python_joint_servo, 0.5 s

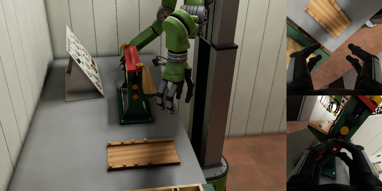R joints 18 -11 11 51 -138 121 66, 329 -16 114, 14 99 0, 82 -11 56, 0, tips 20 -4 144, 18 9 145, -18 7 145, -18 -5 145. L joints 61 -6 69 45 128 137 103, 302 592 256, 0 0 -100, -81 -58 0, 70, tips 19 43 146, 18 -43 146, -18 -43 146, -18 43 146. Torso joints 838. Base. Camera 603 1403 763, -20 -85 -49, -97 24 -1
right.servo_j([0.314, -0.187, 0.199, 0.893, -2.405, 2.117, 1.148])
right.gripper.move(0.000)
right.move_thumb(0.020, -0.004, 0.144)
right.move_index(0.018, 0.009, 0.145)
right.move_middle(-0.018, 0.007, 0.145)
right.move_ring(-0.018, -0.005, 0.145)
left.servo_j([1.058, -0.113, 1.202, 0.792, 2.235, 2.397, 1.795])
left.gripper.move(0.070)
left.move_thumb(0.019, 0.043, 0.146)
left.move_index(0.018, -0.043, 0.146)
left.move_middle(-0.018, -0.043, 0.146)
left.move_ring(-0.018, 0.043, 0.146)
torso.move(0.838)
base.move(0.000, 0.000, 0.000)

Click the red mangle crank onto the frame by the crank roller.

right.servo_j([0.299, -0.176, 0.181, 0.900, -2.394, 2.106, 0.946])
right.move_thumb(0.019, 0.017, 0.131)
right.move_index(0.022, -0.024, 0.123)
right.move_middle(-0.018, -0.027, 0.122)
right.move_ring(-0.018, 0.028, 0.121)
left.servo_j([1.060, -0.108, 1.198, 0.789, 2.237, 2.395, 1.795])
left.gripper.move(0.071)
left.move_index(0.018, -0.044, 0.146)
left.move_middle(-0.018, -0.044, 0.146)
base.move(0.000, 0.000, -0.001)
